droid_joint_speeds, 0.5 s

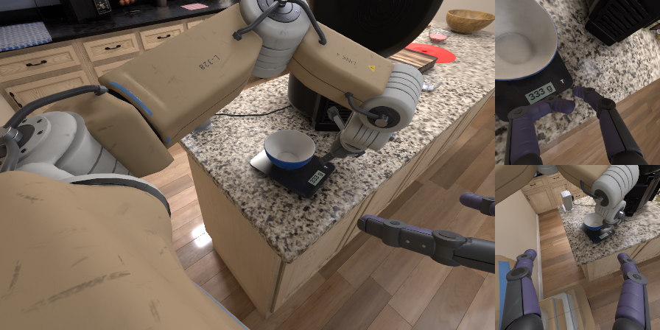R joints 104 24 -68 131 -55 -6 -130, 294 60 332, 18 82 -54, 93 -32 -18, 126, tips 0 -74 146, 0 74 147. L joints 105 15 -122 83 -74 -20 -31, 556 294 107, 51 37 -78, 86 -27 43, 0, tips 0 0 146, 0 -11 108. Torso joints 590. Camera 68 65 532, 43 56 -70, 79 -61 0

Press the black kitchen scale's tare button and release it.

[0.00, 0.00, 0.00, 0.00, 0.00, 0.00, 0.00, 0.00, 0.000, 0.000, 0.000, 0.000, 0.000, 0.000, -0.27, -0.10, 0.01, -0.49, 0.07, 0.08, 0.15, 1.00, 0.000, 0.000, 0.000, 0.000, 0.000, 0.000, 0.000]
